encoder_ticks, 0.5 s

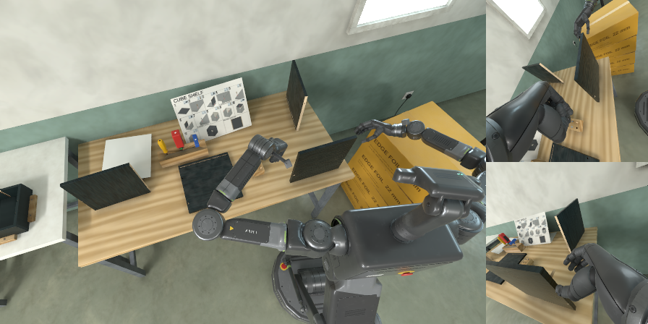R joints 78 59 -93 88 143 -31 -3, 524 -174 1024, -18 80 -58, 97 22 0, 42, tips 15 17 125, 21 78 126, 4 71 124, -13 74 121, -28 76 109. L joints 89 80 -72 123 100 -67 -1, 375 269 1122, 0 0 -100, -71 71 0, 0, tips 21 -44 80, 17 -48 125, 6 -44 74, -10 -40 67, -22 -39 59. Torso joints 358. Base. Camera -165 449 2033, 51 -3 -86, -9 -100 -2
2935,2715,991,3051,3674,1697,2016,42,15,17,125,21,78,126,4,71,124,-13,74,121,-28,76,109,3059,2962,1226,3450,3182,1290,2035,0,21,-44,80,17,-48,125,6,-44,74,-10,-40,67,-22,-39,59,358,0,0,2048

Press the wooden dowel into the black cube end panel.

2935,2715,991,3051,3674,1697,2016,70,15,-13,123,15,105,124,6,43,77,-10,39,69,-21,39,62,3059,2962,1226,3449,3182,1290,2035,0,21,-44,80,18,-48,124,6,-44,74,-9,-40,66,-22,-39,59,358,0,0,2048
